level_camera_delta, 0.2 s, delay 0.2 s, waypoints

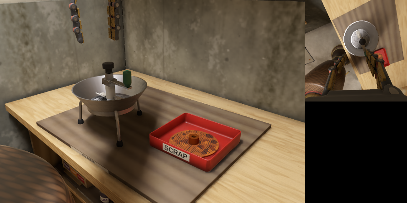R -137 108 660, 0 100 0, 89 0 45, 69. Camera 405, -1 40 91, 100 2 0

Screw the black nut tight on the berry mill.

done
